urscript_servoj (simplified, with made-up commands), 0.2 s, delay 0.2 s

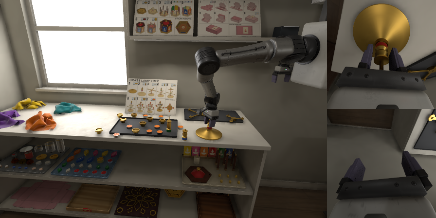R joints 75 40 -82 116 79 -94 75, 453 -149 306, 0 0 -100, 1 100 0, 94. L joints 59 81 -110 112 60 -46 -35, 291 460 76, 0 0 -100, 98 18 0, 41. Torso joints 582. Base. Camera -707 966 570, 92 -19 -35, -19 -98 1
right: servoj([1.3115, 0.7054, -1.4299, 2.0222, 1.3821, -1.6323, 1.3059])
right: rq_move(0)
left: servoj([1.0295, 1.4086, -1.9267, 1.9531, 1.0417, -0.8111, -0.6161])
left: rq_move(143)
set_torso([0.582])
set_base([0.000, 0.000, 0.0000])

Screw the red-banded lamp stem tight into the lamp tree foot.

right: servoj([1.3127, 0.7052, -1.4292, 2.0221, 1.3834, -1.6332, 1.3060])
left: servoj([1.0043, 1.4121, -1.8975, 1.9560, 1.0388, -0.8121, 0.3457])
set_base([0.000, 0.000, -0.0004])
